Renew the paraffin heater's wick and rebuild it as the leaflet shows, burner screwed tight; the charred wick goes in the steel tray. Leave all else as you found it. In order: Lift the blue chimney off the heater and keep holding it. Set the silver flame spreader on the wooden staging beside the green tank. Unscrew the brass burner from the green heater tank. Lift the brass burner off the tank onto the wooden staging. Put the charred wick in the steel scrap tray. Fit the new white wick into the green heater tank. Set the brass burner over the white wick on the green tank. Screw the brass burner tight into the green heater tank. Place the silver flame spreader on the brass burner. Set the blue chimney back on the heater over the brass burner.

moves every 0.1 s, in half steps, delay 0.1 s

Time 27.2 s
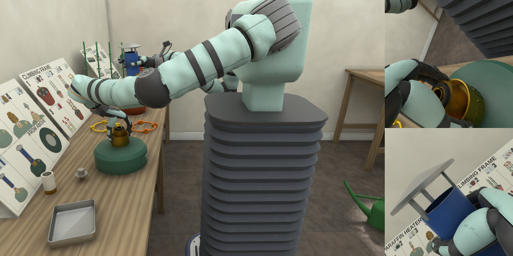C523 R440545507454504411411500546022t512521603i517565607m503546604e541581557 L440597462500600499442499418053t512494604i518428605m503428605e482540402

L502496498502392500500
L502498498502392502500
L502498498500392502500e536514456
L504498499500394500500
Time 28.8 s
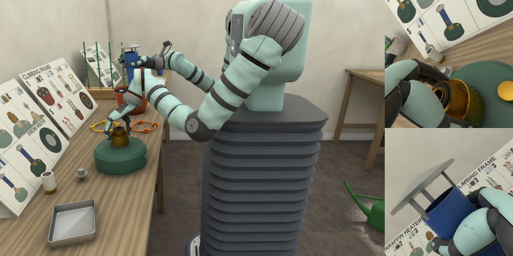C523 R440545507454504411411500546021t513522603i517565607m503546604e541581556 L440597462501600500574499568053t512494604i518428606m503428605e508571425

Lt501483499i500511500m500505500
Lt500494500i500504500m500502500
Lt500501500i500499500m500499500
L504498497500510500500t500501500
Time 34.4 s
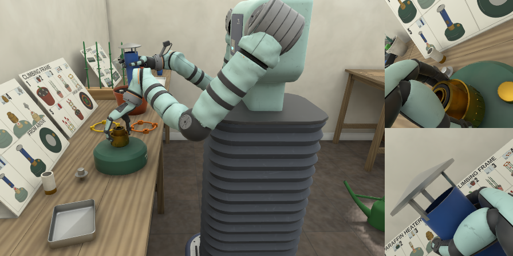C523 R440545507454504411411500546022t512521603i517565607m503546604e541581556 L440596462501600500574499568053t512493605i518428606m503428606e504568421

Lt500494500i500503500m500502500
L504498497500502500500t500501500i500499500m500499500
L504498497500510500500t500501500
L502496498500546500500t499502500i499499500m500498500
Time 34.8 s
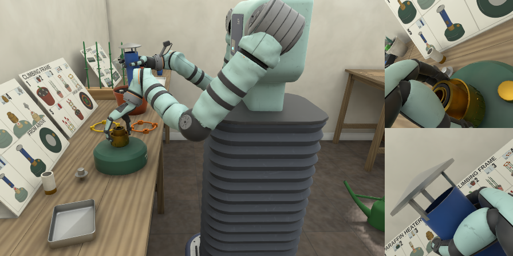C523 R440545507454504411411500546022t512521603i517565607m503546604e541581556 L440596462501600500575500566056t513495605i518426606m503427606e504568421

L502496498500586500500t499502500i500498500m500498500e461458379
L504498497500606500500t500506500i500495500m500494500
L503498495502608498500t500507500i500495500m500494500
L504496497502608498500t501505500
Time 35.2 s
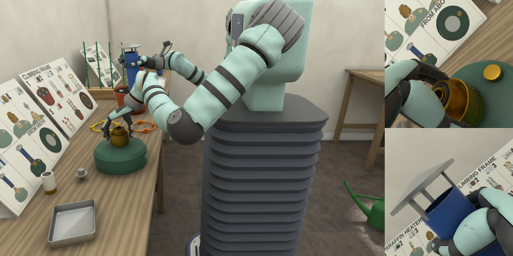C523 R440545507454504411411500546022t512521603i517565607m503546604e541581557 L440597461500600498600500509065t512499605i518422606m503422606e498561401

L504496499502610500500
L504496499502610498500i500499500
L502494498504608497500t500499500
L499494496504608497500
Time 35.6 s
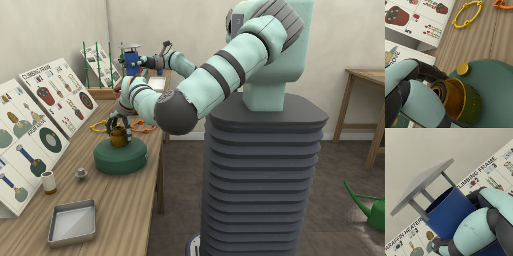C523 R440545507454504411411500546022t512521603i517565607m503546604e541581557 L441597461500600497575498433071t513503605i518420606m503420606e494546383

L497494496502608500500
L496494499504608499500
L498492502504608497500
L501492504502608498500
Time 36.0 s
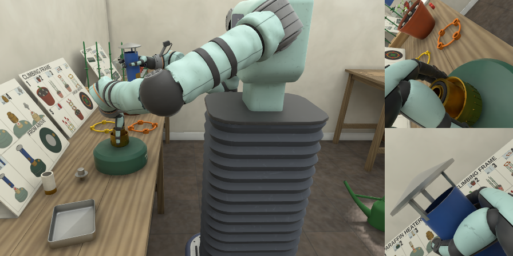C523 R440545507454504411411500546022t512521603i517565607m503546604e541581556 L440597460499600499503499400070t513502605i518419606m503419606e487536384

L503494504502610500500
L503496504502610500500
L503494504500602500500
L502494502500562500500
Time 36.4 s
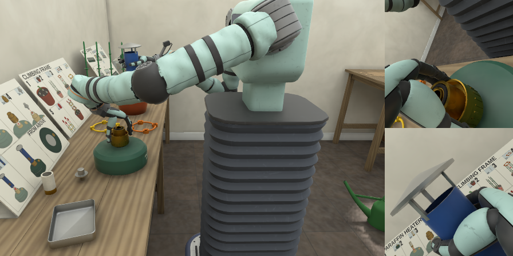C523 R440545507454504411411500546022t512521603i517565607m503546604e541581556 L440597461499600501430500429070t513502605i518419606m503419606e479536402

L502496502498522498500
hold
L504496497
Lt500498500i500502500m500502500
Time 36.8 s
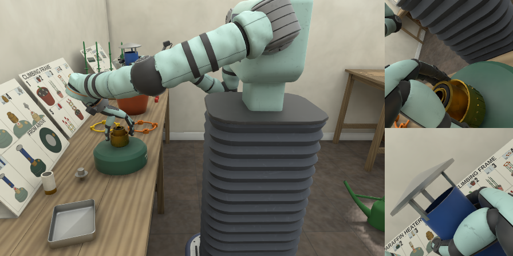C523 R440545507454504411411500546022t512521603i517565607m503546604e541581556 L440596461500600500418500443070t513502605i518419606m503419606e477534411

Lt500496500i500504500m500504500
Lt500496500i500504500m500504500
Lt500496500i500504500m500505500
Lt500496500i500504500m500505500
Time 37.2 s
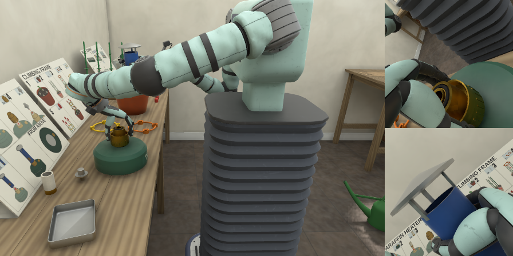C523 R440545507454504411411500546022t512521603i517565607m503546604e541581557 L440596461500600500418500443062t513498605i518423606m503423606e477534411

L502496500500498502500t500496500i500504500m500505500
Lt500496500i500504500m500505500
Lt500501500i500499500m500500499
Lt500493500i500504500m500502499
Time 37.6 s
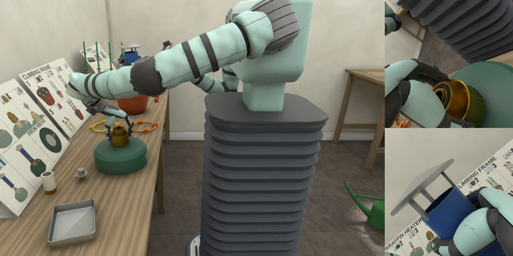C523 R440545507454504411411500546022t512521603i517565607m503546604e541581557 L440596461499600500418500442057t513496605i518426606m503427605e477534410

Lt500484499i500509500m501505499
L502498500500492500500t501478498i499514499m501508499
L504498499500454500500t501480498i499513499
L504496499500414500500t501479498i499514499m500509499
L502496498502396500500
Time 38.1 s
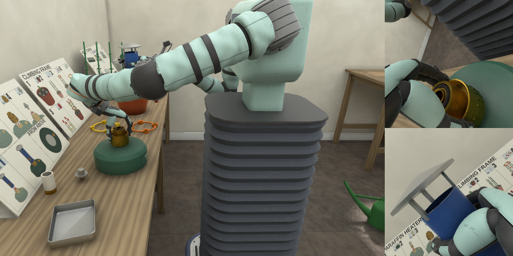C523 R440545507454504411411500546022t512521603i517565607m503546604e541581557 L440596461499600499434499425054t513494605i518428605m504428605e478535406

L502498498502392502500e536504405
L502498498500390502500
L501498496500390500500
L502498498502394500500e524492456
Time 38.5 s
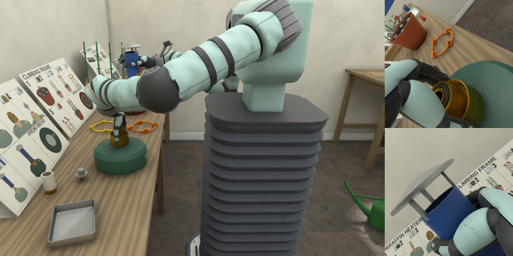C523 R441544507454504411411500546022t512521603i517565607m503546604e541581557 L440596461500600498510498401053t513493605i518428605m503428605e485536386

L504498497502398502500
L504498499500396502500
L502498500500392502500
L502498498500392502500
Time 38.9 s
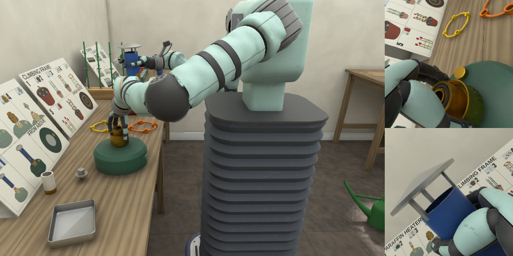C523 R440545507454504411411500546022t512521603i517565607m503546604e541581557 L440596461501600499577498437053t512493605i518428605m503427605e490538381

L502498498500392502500
L502496500498390502500
L502496500498390502500
L502496500498390502500
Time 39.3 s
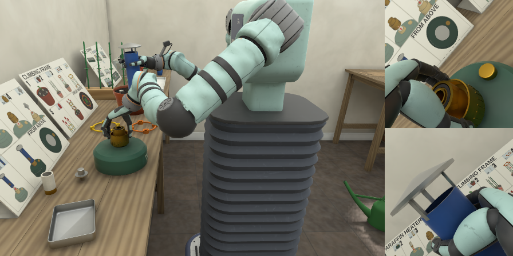C523 R440545507454504411411500546022t512521603i517565607m503546604e541581557 L440596461501600501599499513053t513493605i519428605m503428605e493553393

L502496500496396501500
L504496499496434501500
L504494499496476501500
L504492499
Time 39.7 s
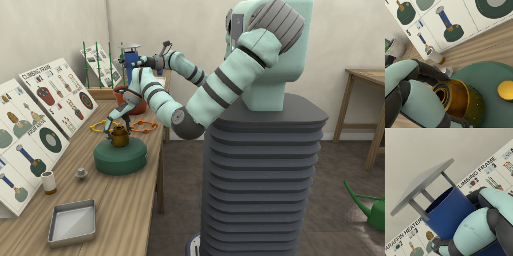C523 R440545507454504411411500546022t512521603i517565607m503546604e541581556 L440596461501600501574499567053t513493605i518428606m503428605e500565416

L504490497
hold
hold
hold
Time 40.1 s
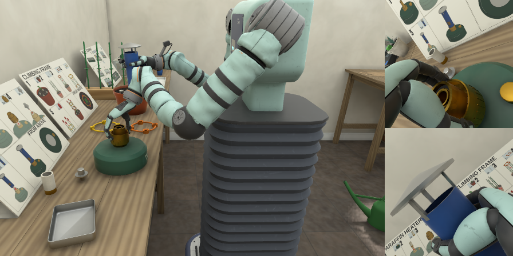C523 R440545507454504411411500546022t512521603i517565607m503546604e541581557 L440595461501600500574500567053t513493605i518428606m503428605e500565417

L502480500
L502462500
L502448500e500502520
L504436499e502502530
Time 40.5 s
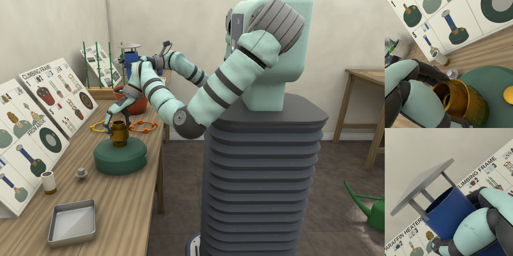C523 R440545507454504411411500546022t512521603i517565607m503546604e541581557 L440590461501600500574500567053t513493605i518428606m503428605e501566419

L502430500e512506547
L503432495e517506556
L506446468498506500500e519510523
L507466435498514500500e515514472
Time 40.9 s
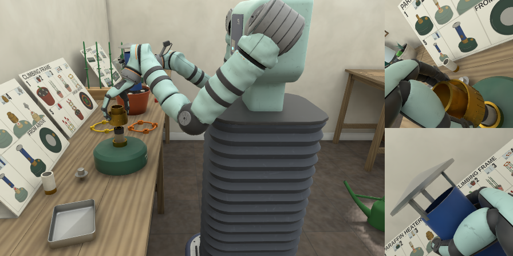C523 R440545507454504411411500546022t512521603i517565607m503546604e541581556 L440576460501600500575499567053t513493605i518428606m503428605e503567428

L507502407498518500500e509514402
L509534392500522498500e507500345
L509548386500524498500
L512554387500524498500
